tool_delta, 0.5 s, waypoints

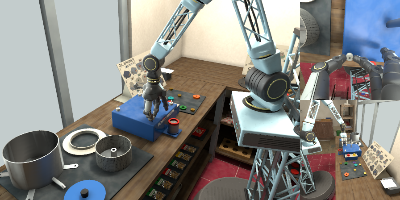R 21 605 1002, 0 100 1, 46 -1 89, 17, tips 0 -22 175, 30 97 176, 0 18 177, -30 99 175. Base. Camera 755, 1 46 89, 100 -1 0

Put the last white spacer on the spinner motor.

R500500520500500500485t500507497i500500500m500490496r500500500 B500500500
